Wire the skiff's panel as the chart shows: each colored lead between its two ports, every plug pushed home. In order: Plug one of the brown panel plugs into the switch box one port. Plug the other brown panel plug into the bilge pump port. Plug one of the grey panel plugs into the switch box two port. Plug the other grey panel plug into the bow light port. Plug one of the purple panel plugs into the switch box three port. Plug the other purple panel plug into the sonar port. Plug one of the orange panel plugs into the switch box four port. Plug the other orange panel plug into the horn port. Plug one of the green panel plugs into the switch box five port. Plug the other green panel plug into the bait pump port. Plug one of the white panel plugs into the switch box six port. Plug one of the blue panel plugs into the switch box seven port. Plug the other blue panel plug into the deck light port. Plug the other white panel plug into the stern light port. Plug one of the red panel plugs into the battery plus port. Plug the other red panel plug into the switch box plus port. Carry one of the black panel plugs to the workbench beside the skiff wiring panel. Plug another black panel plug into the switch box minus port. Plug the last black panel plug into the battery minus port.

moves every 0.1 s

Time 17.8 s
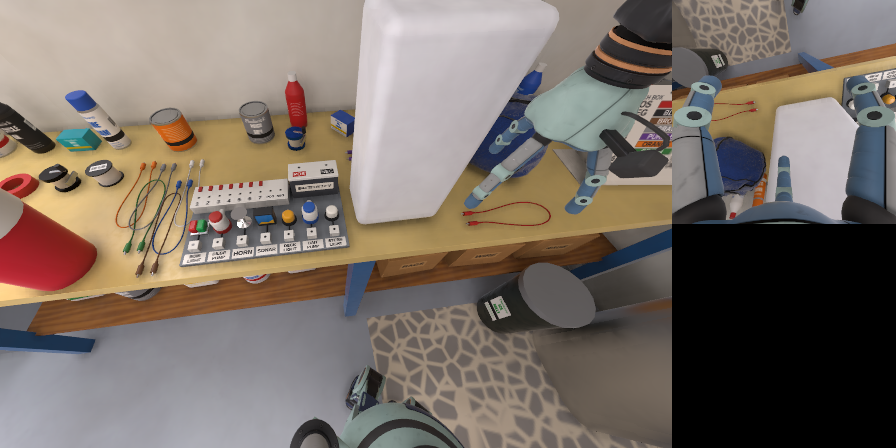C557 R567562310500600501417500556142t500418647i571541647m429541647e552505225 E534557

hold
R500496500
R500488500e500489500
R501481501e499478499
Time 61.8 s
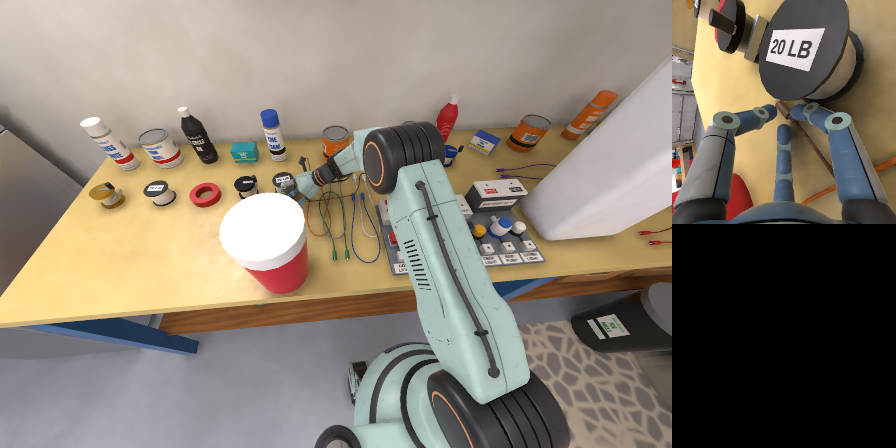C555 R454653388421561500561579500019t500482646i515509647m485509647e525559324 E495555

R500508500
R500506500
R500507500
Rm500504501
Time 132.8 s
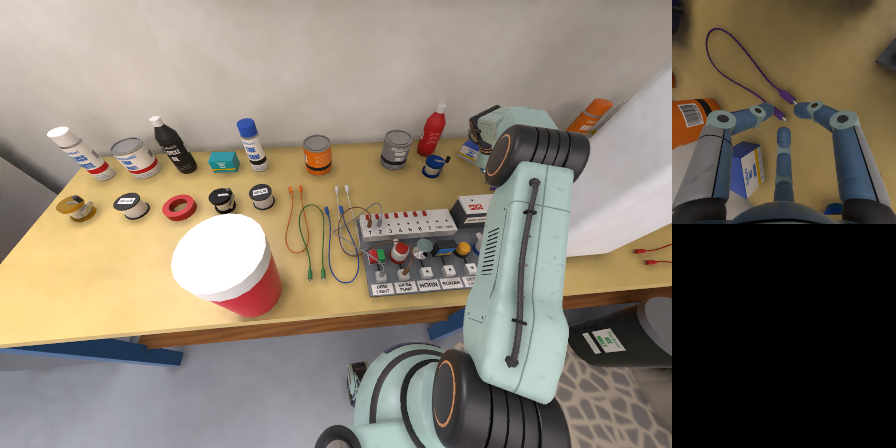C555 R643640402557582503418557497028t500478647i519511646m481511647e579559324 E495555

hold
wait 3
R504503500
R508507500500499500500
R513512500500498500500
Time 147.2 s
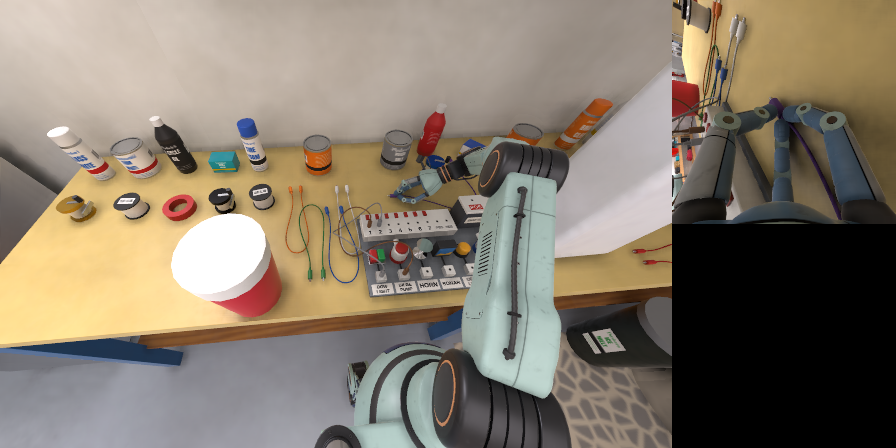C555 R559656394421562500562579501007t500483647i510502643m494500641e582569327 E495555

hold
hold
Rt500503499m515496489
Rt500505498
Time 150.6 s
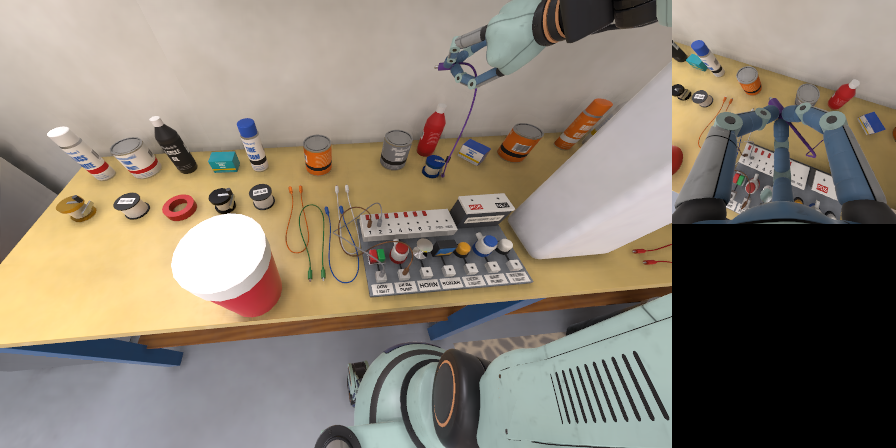C555 R560540378468558575592538510005t500485646i510500643m494500640e550504249 E495555

R499435489518507495500
R499436490518507495500
R500436491519507496500
R500437490518507497500
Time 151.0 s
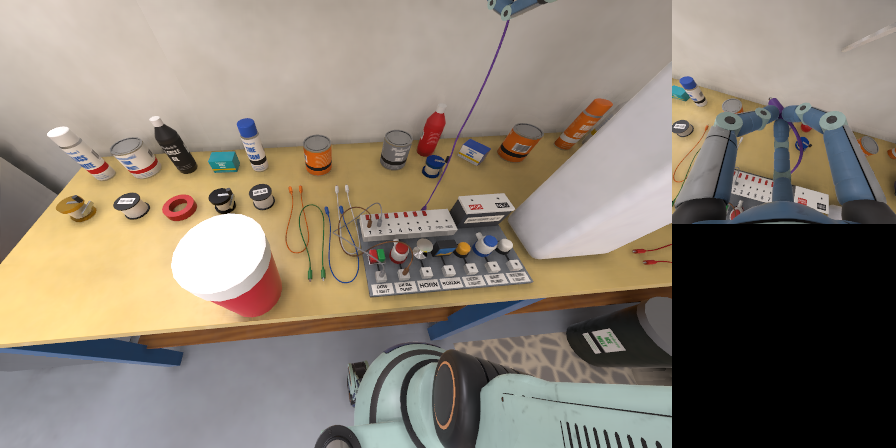C555 R560511374481536591595529509005t500485646i510501643m494500640e546504235 E495555

R500436491518506497500
R499436492518505498500
R499440493516504498500
R500444494515504498500
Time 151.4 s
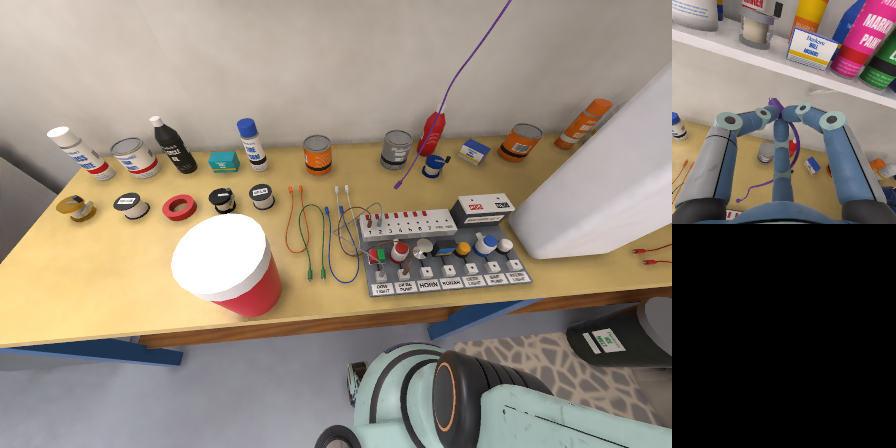C555 R560483370489513599597523508005t500485646i510501643m494500640e545504230 E495555

R500450496513503499500
R500458497511502499500
R500467499509501499500
R499473499507500499500
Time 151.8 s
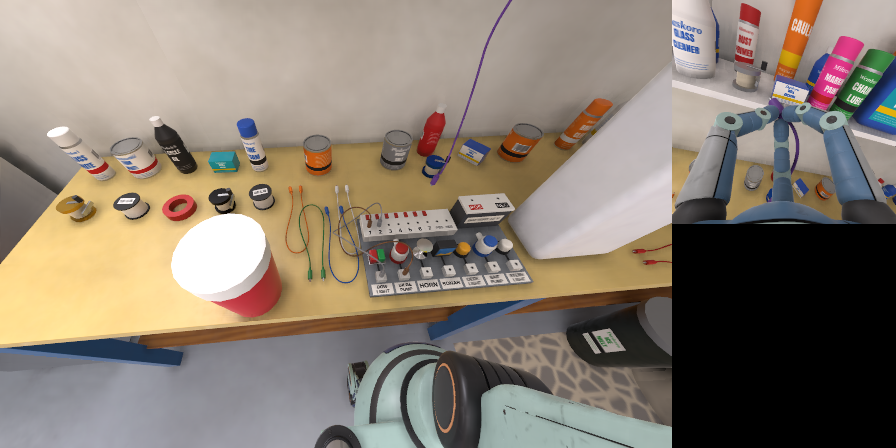C555 R560464369493497600598520508005t500485646i510501643m494500640e545504230 E495555

R499481500504500499500
R500489500
R500495501502500500500
hold
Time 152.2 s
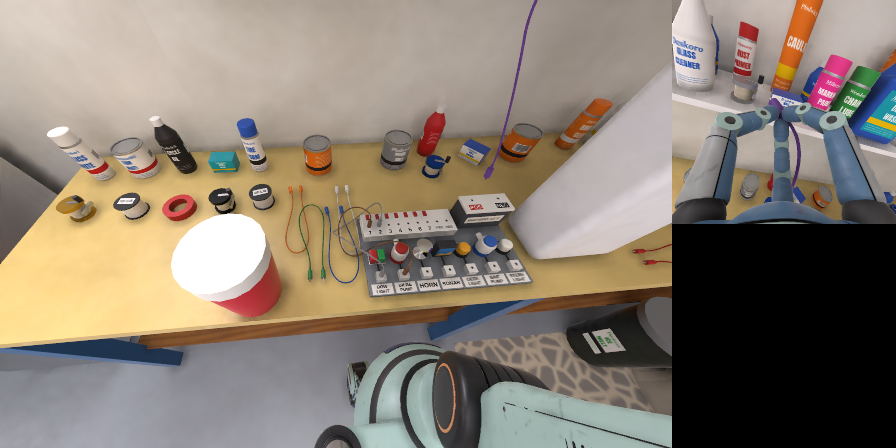C555 R560458369492493599598519509005t500485646i510501643m494500640e546504232 E495555

R500500500
hold
hold
hold
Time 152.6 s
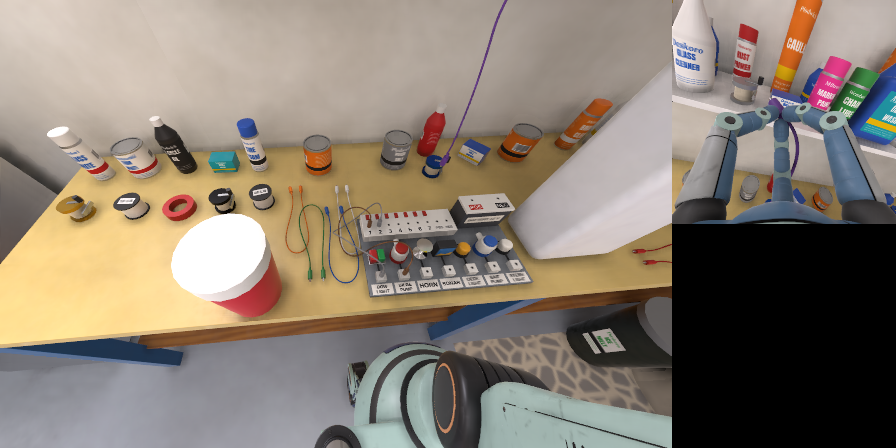C555 R560458369492492599598519509005t500485646i510501643m494500640e546504232 E495555

hold
hold
hold
hold
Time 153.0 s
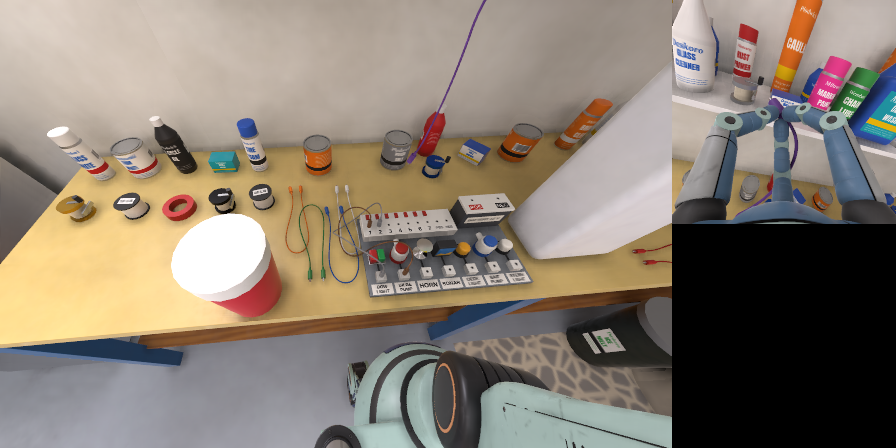C555 R560458369492492599598519509005t500485646i510501643m494500640e546504232 E495555

hold
hold
hold
hold
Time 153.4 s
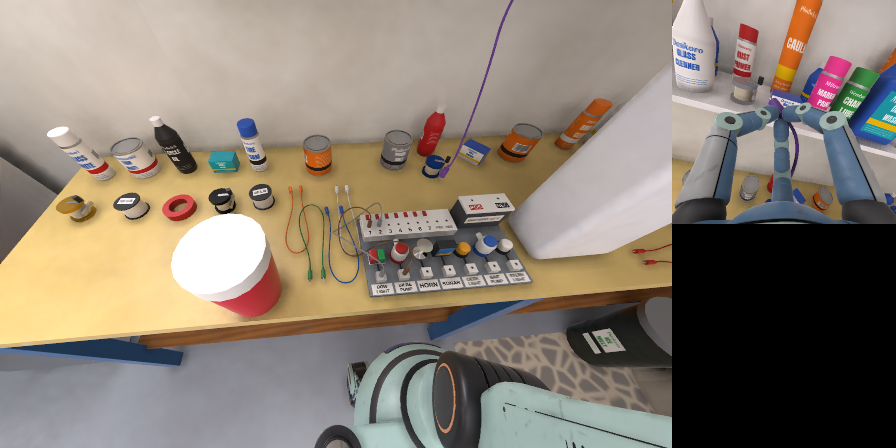C555 R560458369492492599598519509005t500485646i510501643m494500640e546504232 E495555

hold
hold
hold
hold
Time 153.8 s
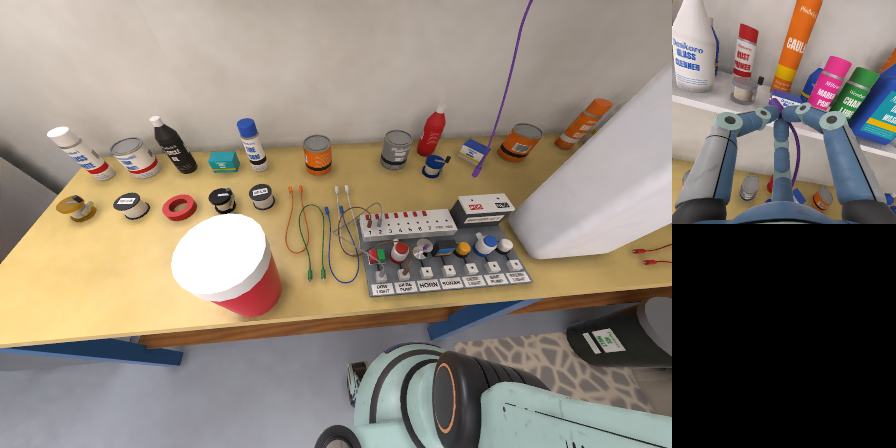C555 R560458369492492599598519509005t500485646i510501643m494500640e546504232 E495555

hold
hold
hold
hold
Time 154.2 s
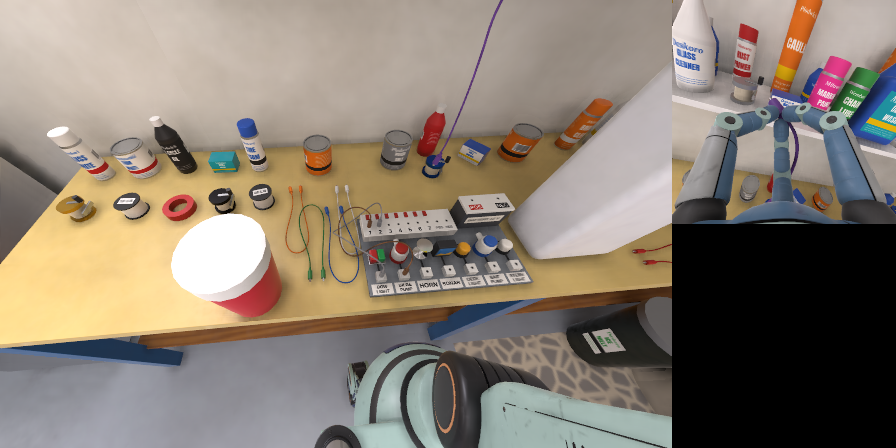C555 R560458369492492599598519509005t500485646i510501643m494500640e546504232 E495555

hold
hold
hold
hold
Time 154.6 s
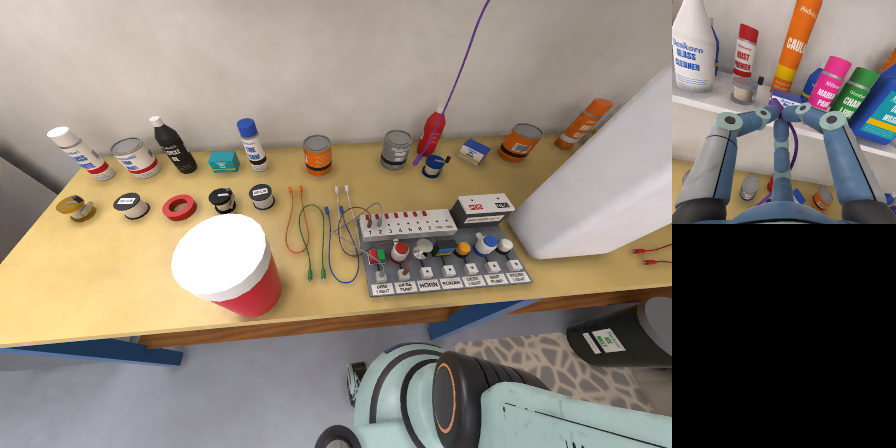C555 R560458369492492599598519509005t500485646i510501643m494500640e546504232 E495555

hold
hold
hold
hold
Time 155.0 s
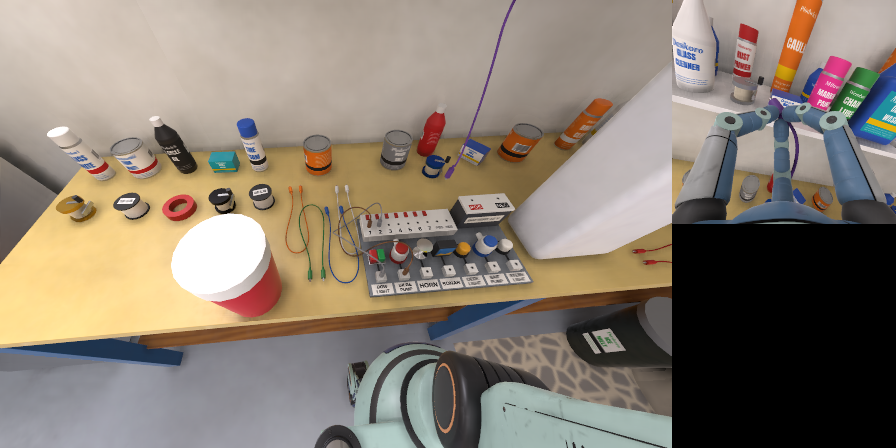C555 R560458369492492599598519509005t500485646i510501643m494500640e546504232 E495555

hold
hold
hold
hold
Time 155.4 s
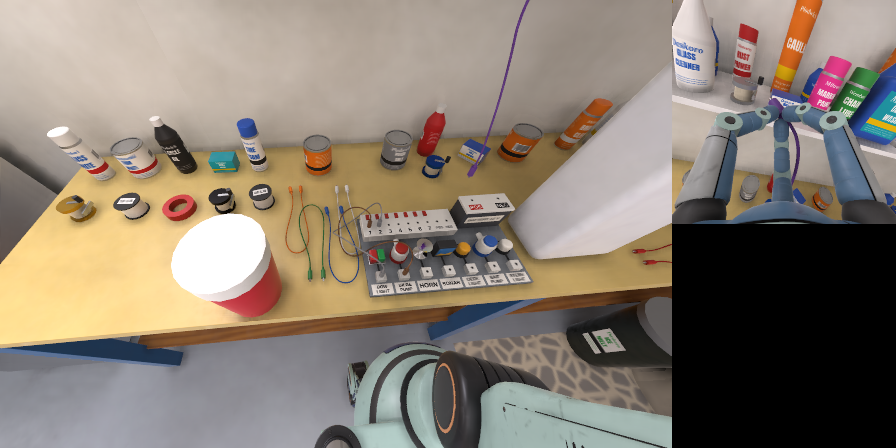C555 R560458369492492599598519509005t500485646i510501643m494500640e546504232 E495555

hold
hold
hold
hold
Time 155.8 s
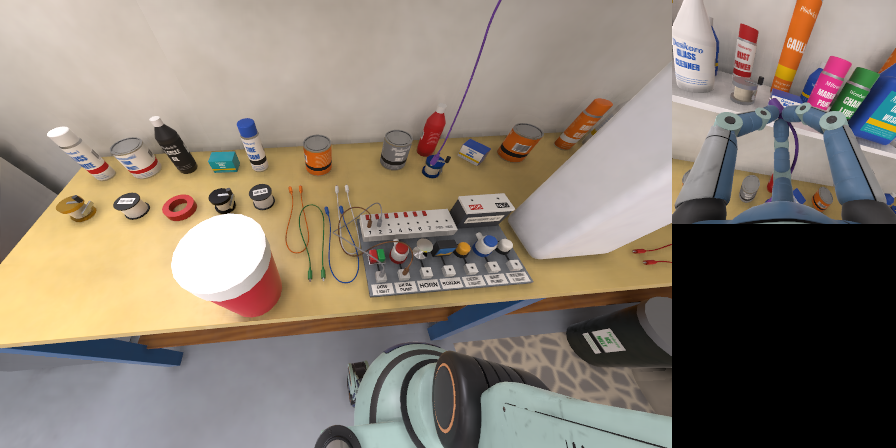C555 R560458369492492599598519509005t500485646i510501643m494500640e546504232 E495555

hold
hold
hold
hold
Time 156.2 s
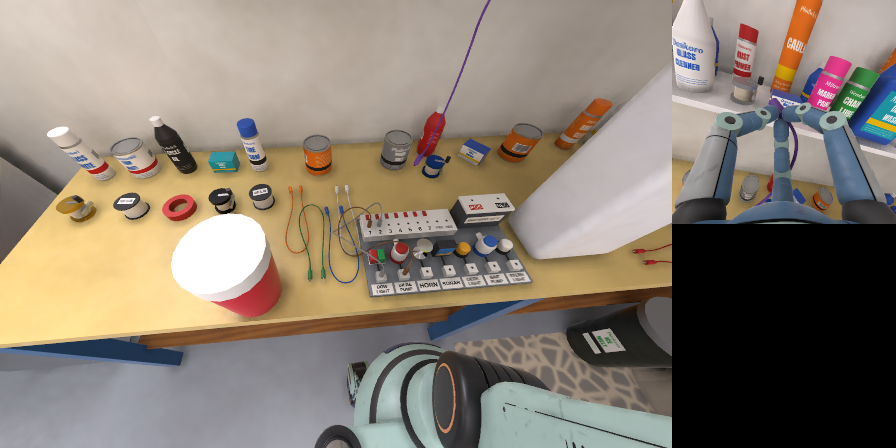C555 R560458369492492599598519509005t500485646i510501643m494500640e546504232 E495555

hold
hold
hold
hold
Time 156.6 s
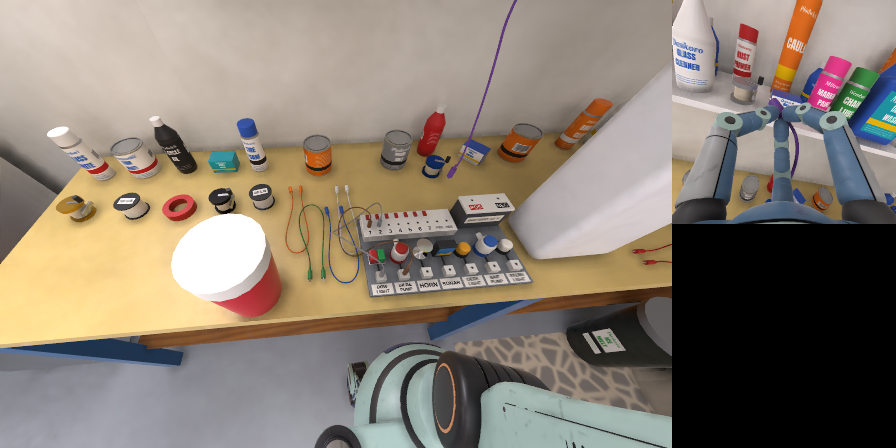C555 R560458369492492599598519509005t500485646i510501643m494500640e546504232 E495555

hold
hold
R496500500
R492500499500498500500
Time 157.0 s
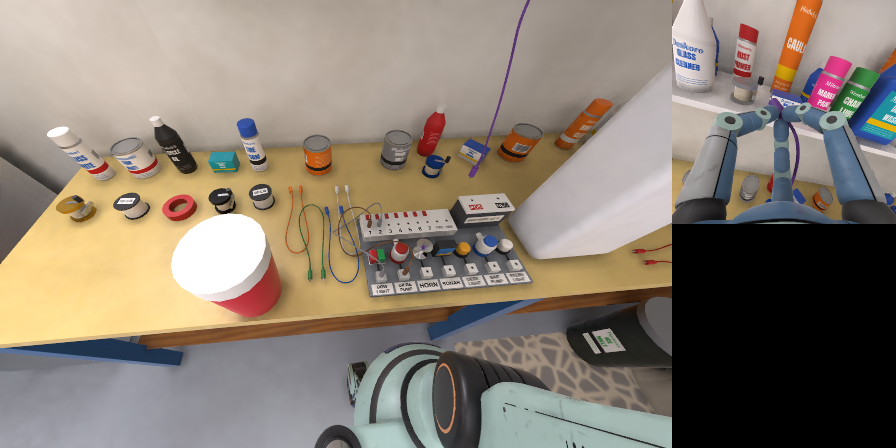C555 R559458369492492599598519509005t500485646i510501643m494500640e546504232 E495555

R485500498500496500500
R478500498500495500500
R469500497500492501500
R463500497500490501500
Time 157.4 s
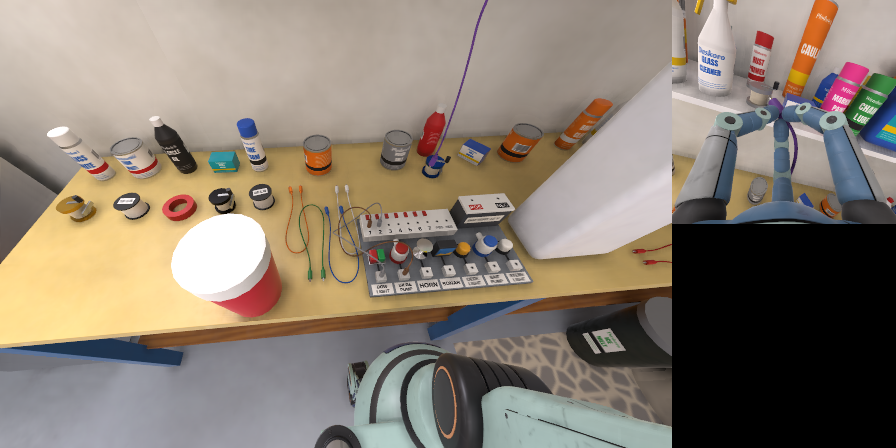C555 R549458368485492598597519517005t500485646i510501643m494500640e547504230 E495555

R458500496500489501500
R454499496500488501500
R453499496500487501500
R453499496499487501500
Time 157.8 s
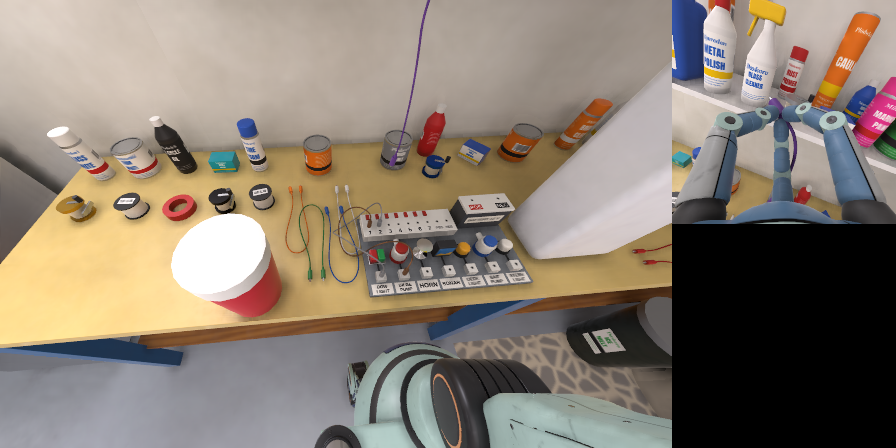C555 R530458366468492595592521533005t500485646i510501643m494500640e550504230 E495555

R453500496499487501500
R453500496500487500500
R453500496500487500500
R452499496500488501500
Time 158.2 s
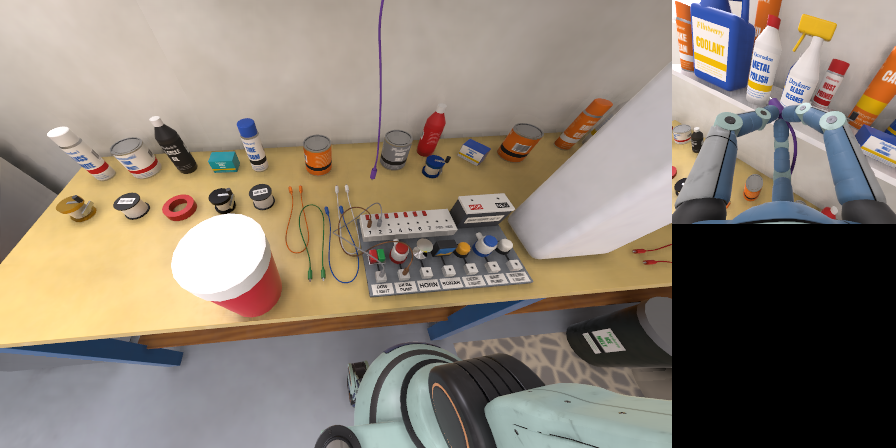C555 R509458364452492587585522549005t500485646i510501643m494500640e553504234 E495555

R453499497499488501500
R453500497499488501500
R452500497500488501500
R452500496500488501500
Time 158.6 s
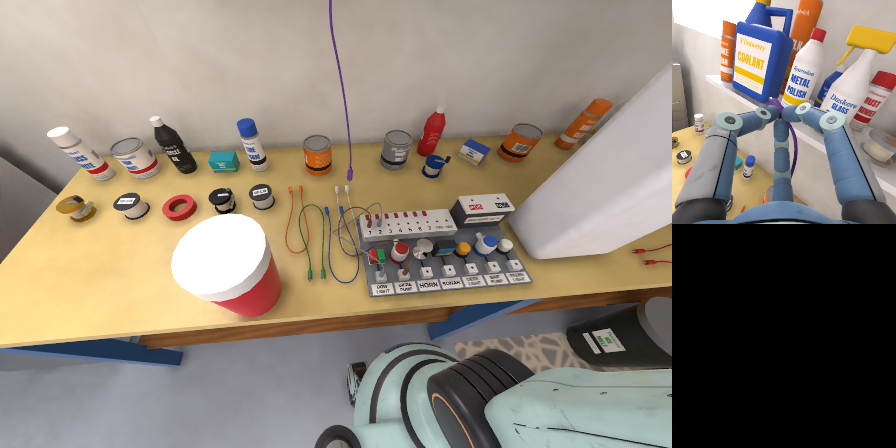C555 R488458362438492578575524562005t500485646i510501643m494500640e554503241 E495555

R452499496500489501500
R452499497500489501500
R453500497500489501500
R453500497501490501500
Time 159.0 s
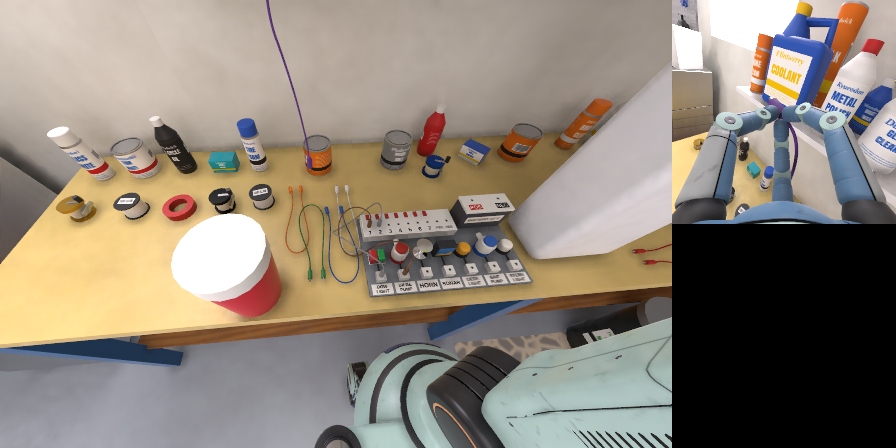C555 R467458361427492568564525572005t500485646i510501643m494500640e550504250 E495555

R453500497501490501500
R452500497501490501500
R452500497501491502500
R452499496501492502500
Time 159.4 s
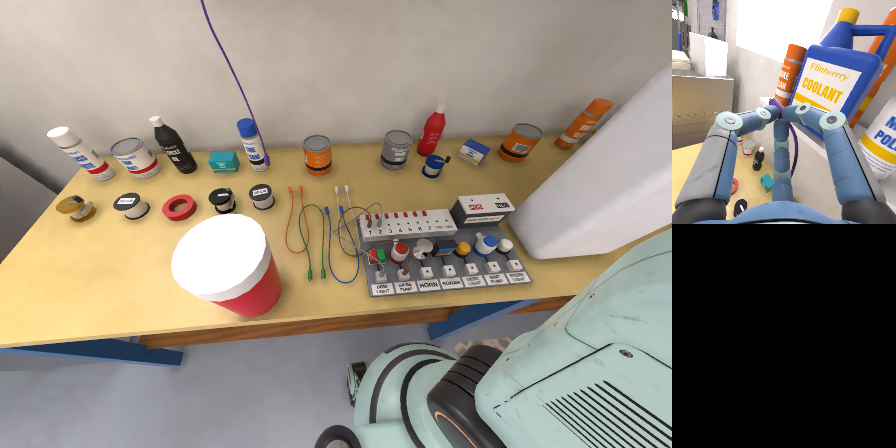C555 R446458359419490557554525581005t500485646i510501643m494500640e542506261 E495555

R452499496501492502500
R453500496502492502500
R455504497502493502500
R459510497500494501500
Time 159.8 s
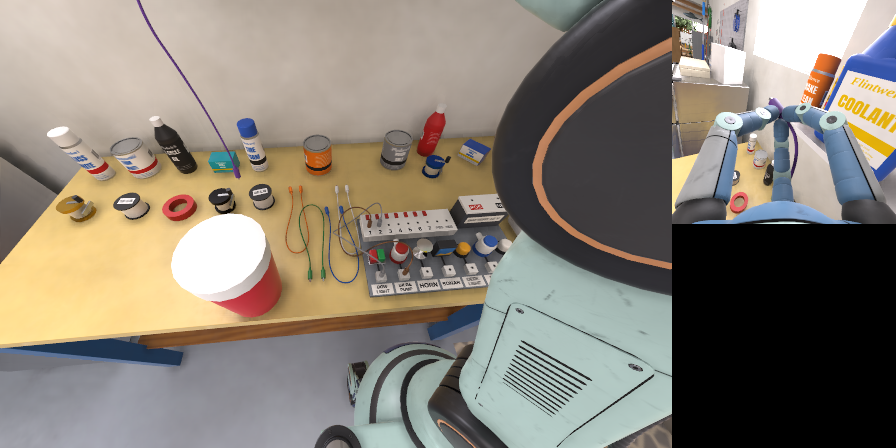C555 R426459357413487548544525586005t500485646i510501643m494500640e530510270 E495555

R464519497498494499500
R470528497497495497500
R477540498495497495500
R483550498493497493500
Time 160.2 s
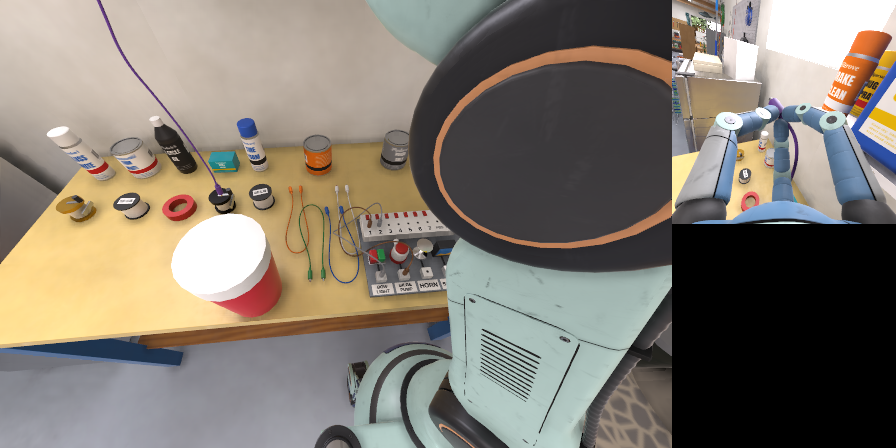C555 R412472356410493543539527588005t500485646i510501643m494500640e524513274 E495555

R488558498491498491500
R491563499490499489500
R492566499490499489500
R494566500490498489500
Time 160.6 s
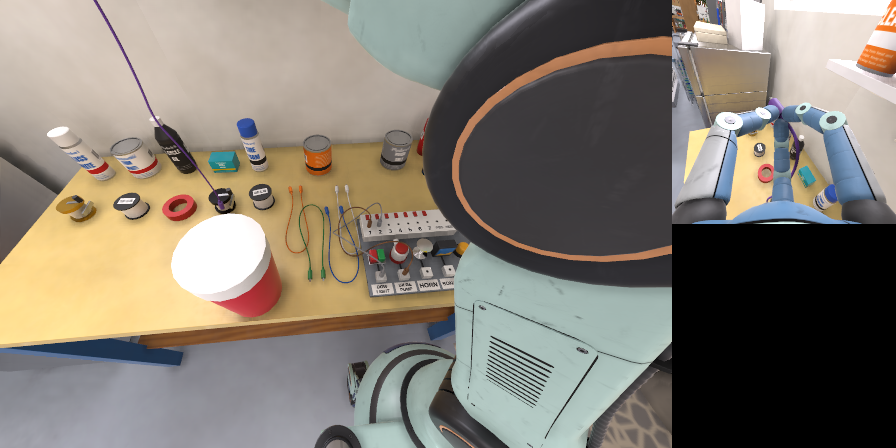C555 R407499356409512540542534584005t500485646i510501643m494500640e525512272 E495555

R499564500491499489500
R506560499493499489500
R516553498498499488500
R526549499502498487500
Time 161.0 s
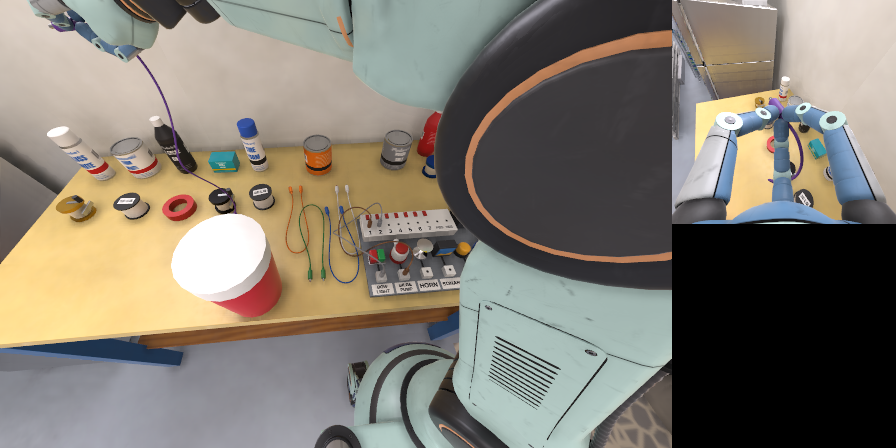C555 R410525355412530537546534582005t500485646i510501643m494500640e527511271 E495555

R536542499507496485500
R545537500512494483500
R551532500517491481500
R554531499520488479500
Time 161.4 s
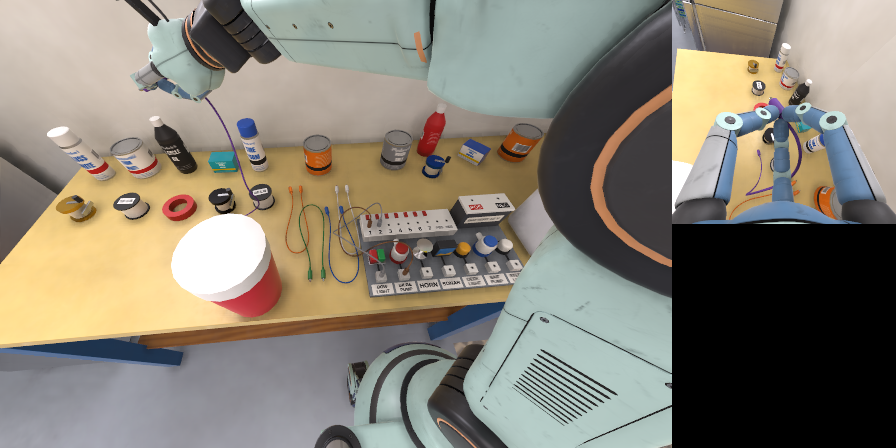C555 R428543355418544536544508590005t500485646i510501643m494500640e536508266 E495555

R556531499522486479500
R556531500522485479500
R557532500522484478500
R558532500521483478500
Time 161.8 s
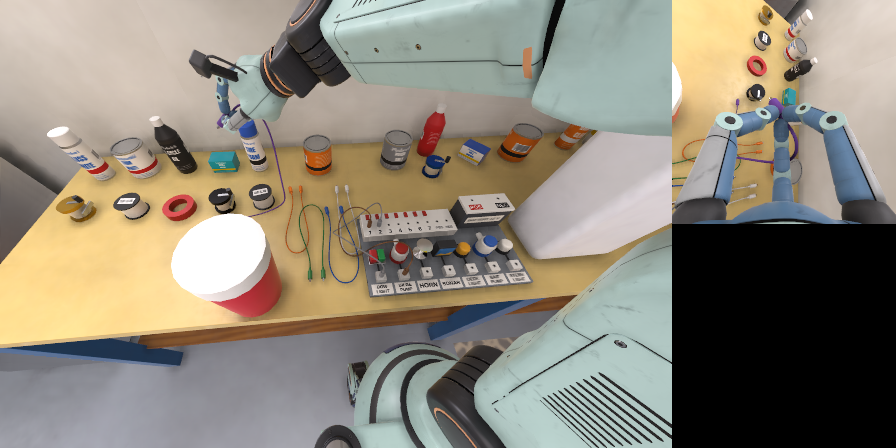C555 R453557355425556536519467592005t500485646i510501643m494500640e544505259 E495555

R559532500520482479500
R558532500519482480500
R558533500518482480500
R559533500517482480500
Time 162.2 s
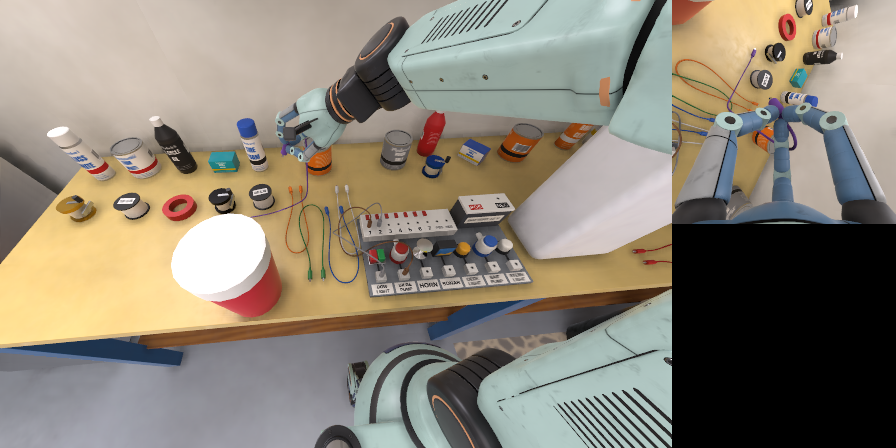C555 R479571354434566535482440578005t500485646i510501643m494500640e549504254 E495555

R559533501515481481500
R559533501514480482500
R559533501513481484500
R558534501511481485500
